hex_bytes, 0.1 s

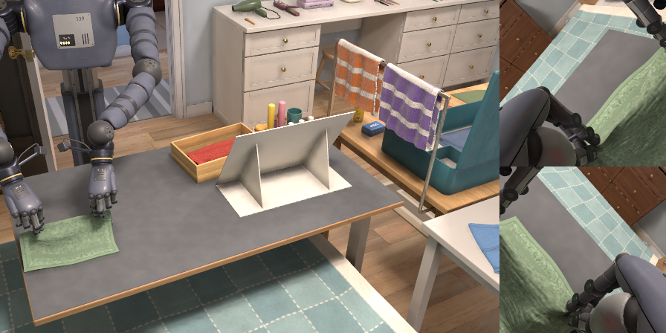R -544 912 1114, 1 100 0, 70 0 -72, 0, tips 15 38 125, 25 49 125, 6 52 126, -10 43 56, -22 42 51. L -393 912 1188, 0 100 0, -14 0 99, 0, tips 16 -37 125, 26 -48 125, 6 -49 125, -10 -43 56, -22 -42 51. Base. Camera 1004, 2 53 85, 100 -3 0

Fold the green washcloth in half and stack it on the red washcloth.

800800800800800800FFF800800800800800800800800800800800800800800800800800800800800800FFF800800800800800800800800800800800800800800800800800800
